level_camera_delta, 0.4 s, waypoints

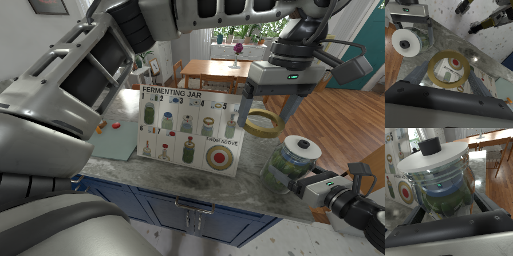R 307 360 238, -24 35 91, 97 0 25, 103. L 164 179 242, -1 100 0, -100 -1 -10, 92. Base. Head 31 40. Camera 460, 0 64 76, 100 0 0

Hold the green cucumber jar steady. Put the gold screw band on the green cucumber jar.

R500500500500499500490 L620523498500454499490 B500500500 E500499
